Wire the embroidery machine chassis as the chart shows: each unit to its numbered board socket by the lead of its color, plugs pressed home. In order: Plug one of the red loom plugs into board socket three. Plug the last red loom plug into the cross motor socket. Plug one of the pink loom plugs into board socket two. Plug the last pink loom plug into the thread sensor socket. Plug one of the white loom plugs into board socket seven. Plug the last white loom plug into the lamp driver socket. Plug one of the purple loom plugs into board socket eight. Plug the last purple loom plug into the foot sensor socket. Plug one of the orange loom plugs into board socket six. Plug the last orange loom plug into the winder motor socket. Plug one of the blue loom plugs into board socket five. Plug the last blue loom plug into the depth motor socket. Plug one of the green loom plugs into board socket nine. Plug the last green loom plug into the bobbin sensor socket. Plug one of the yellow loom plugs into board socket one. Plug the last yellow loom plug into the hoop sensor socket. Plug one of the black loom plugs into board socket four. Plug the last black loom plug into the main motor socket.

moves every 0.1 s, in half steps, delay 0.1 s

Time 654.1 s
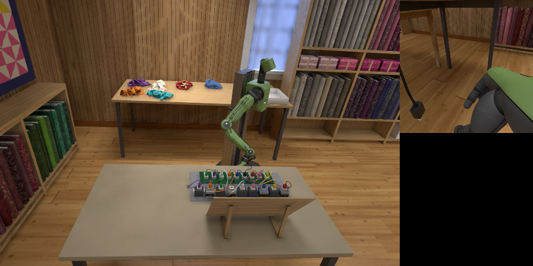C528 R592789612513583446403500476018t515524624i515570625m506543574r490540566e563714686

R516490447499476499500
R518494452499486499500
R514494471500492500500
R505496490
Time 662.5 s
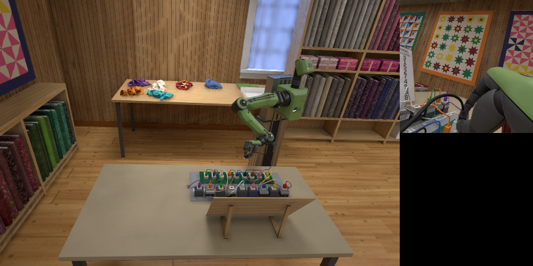C528 R585705567455566440430432479005t515533624i516561625m507545563r490543556e574648632

hold
hold
hold
R501500499
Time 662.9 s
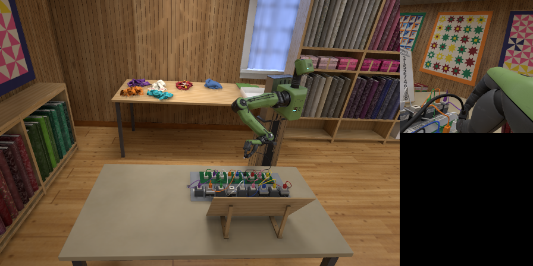C528 R585705568455566440430432479005t516533624i516561625m507545563r490543556e574648632

hold
hold
hold
R499496496 B500500500
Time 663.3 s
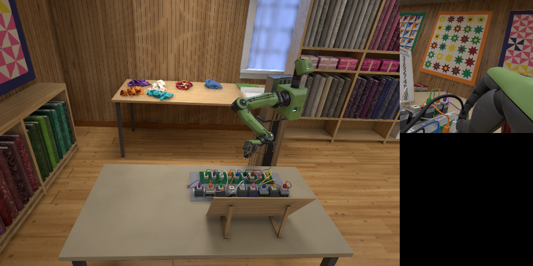C528 R585705568455566440429432479005t516533624i516561625m507545563r490543556e574648632

R489480480497506497500
R477460461495512494500
R466444444493518490500
R457438434492518486500
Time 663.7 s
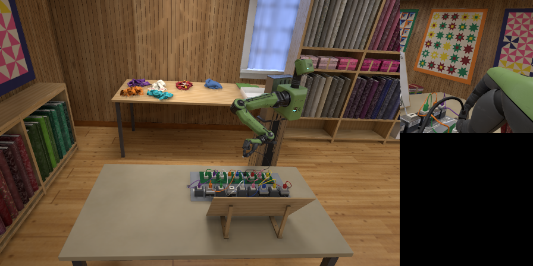C528 R581699562453566441426434485005t516533624i516561625m507545563r490543556e572651635

R443442422492520480500
R430450414492518474500
R418466410491516470500
R412484410490514466500
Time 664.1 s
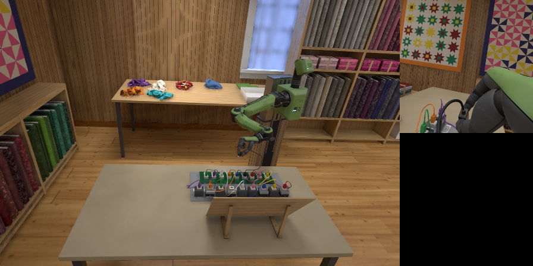C528 R568688544457572445415448500005t516533624i516561625m507545563r490543556e574668637

R425506411493508463500
R443524411494502462500
R471546414494496464500
R495562422495492469500
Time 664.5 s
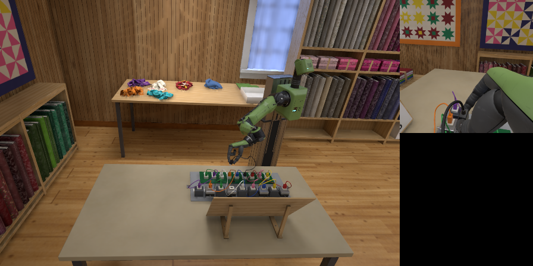C528 R555691524477580444403475505005t516533624i516561625m507545563r490543556e587679624

R506570451496492481500
R505568482497496491500
R500544500
hold
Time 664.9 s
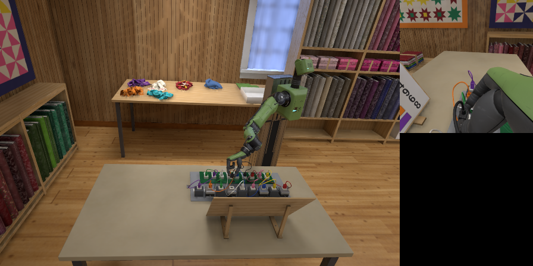C528 R556705515490581442401488501005t516533624i516561625m507545563r490543556e597682616

hold
R500498500
hold
R500502497
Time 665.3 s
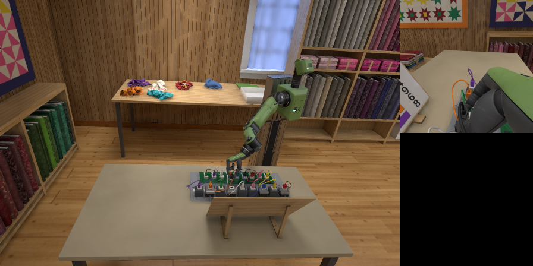C528 R556706515490581442401488501005t516533624i516561625m507545563r490543556e597683616

R502518487500498494500
R506536478500496492500
R506544483500496492500
R503542492t501511497i502488496
